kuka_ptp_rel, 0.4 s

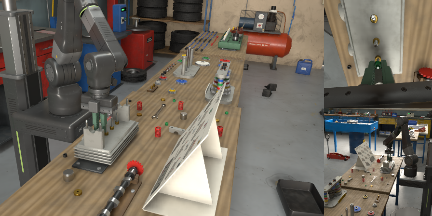R joints 29 27 107 -1 46 61, 358 -245 925, 0 -1 -100, 100 1 0, 14. Torso joints 445. Base. Camera 797 -1052 1400, -25 88 -40, 96 29 5

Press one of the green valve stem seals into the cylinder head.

PTP_REL {A1 0.00, A2 2.76, A3 1.06, A4 -0.08, A5 -3.82, A6 0.10}
GRIP(0.0)
